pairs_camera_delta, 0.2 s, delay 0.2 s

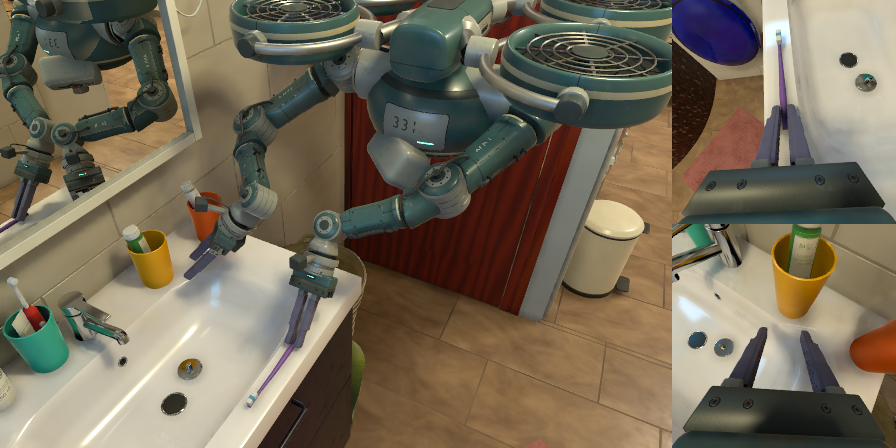R -307 87 1047, -69 58 44, -3 -62 78, 49. L -79 223 939, -31 95 1, -88 -29 37, 9. Camera 778, -1 -78 -63

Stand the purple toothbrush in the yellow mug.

R: position x=+19 y=-15 z=-29 rotation rx=-5.9 ry=+8.5 rz=-8.9 grip=-15 | L: position x=+2 y=-23 z=-17 rotation rx=+1.1 ry=+4.0 rz=+1.7 grip=-3
